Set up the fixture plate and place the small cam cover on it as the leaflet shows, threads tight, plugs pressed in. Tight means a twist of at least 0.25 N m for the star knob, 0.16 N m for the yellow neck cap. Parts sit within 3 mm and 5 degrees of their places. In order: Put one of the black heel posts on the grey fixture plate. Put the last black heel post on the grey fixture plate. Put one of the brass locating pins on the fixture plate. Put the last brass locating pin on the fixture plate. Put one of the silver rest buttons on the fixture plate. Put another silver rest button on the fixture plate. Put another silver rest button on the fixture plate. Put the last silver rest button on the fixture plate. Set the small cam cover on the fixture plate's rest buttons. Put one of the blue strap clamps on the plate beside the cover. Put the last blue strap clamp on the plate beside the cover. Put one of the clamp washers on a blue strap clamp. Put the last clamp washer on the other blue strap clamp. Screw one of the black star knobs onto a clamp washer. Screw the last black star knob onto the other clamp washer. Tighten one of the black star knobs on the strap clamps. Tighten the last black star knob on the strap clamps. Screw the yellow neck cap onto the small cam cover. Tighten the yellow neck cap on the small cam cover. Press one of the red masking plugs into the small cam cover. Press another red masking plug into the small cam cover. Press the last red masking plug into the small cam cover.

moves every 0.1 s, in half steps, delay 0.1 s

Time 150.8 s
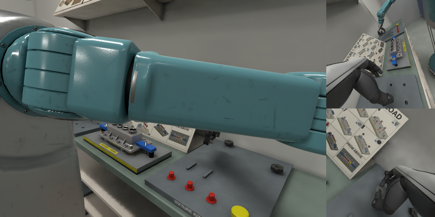C515 R546567402494600504557500582009t518530607i518563608m506544565e554512309 L403536473500600500401500511065t515493625i521413625m504413625e332512433

R393492505502508504500
R393494505502508504500
R395496506502508504500e489512572
R395496506502508504500
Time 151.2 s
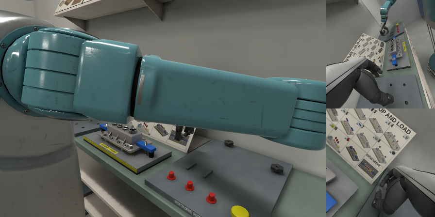C515 R523565403492599507561500579009t518530607i518563608m506544565e553516319 L403536472500600500401500511065t515493625i521413625m504413625e332512433

R398500506501506505500
R403504504501506505500
R422506503501506503500
R448510502t499501499i500495497
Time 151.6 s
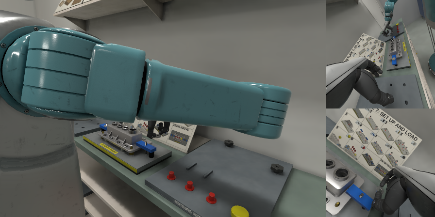C515 R499565405489599510566500575009t518530607i518563608m506544565e547521340 L403536473500600500401500511065t515493625i521413625m504413625e332512433

R471510502502502501500
hold
hold
hold
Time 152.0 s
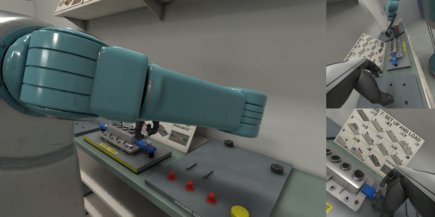C515 R493566405489599511567500574009t518529607i518562608m506544565e545523343 L403536472500600500401500511065t515493625i521413625m504413625e332512433

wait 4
R500502500
R499506502
R499510502e498498503
R499512502
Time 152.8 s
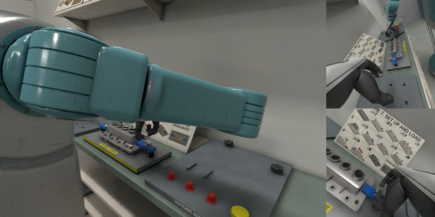C515 R493567405489599511567500574009t518529607i518562608m506544565e545523343 L403536472500600500401500511065t515493625i521413625m504413625e332512433

R499510502
R500510500
R500510500
R500510500
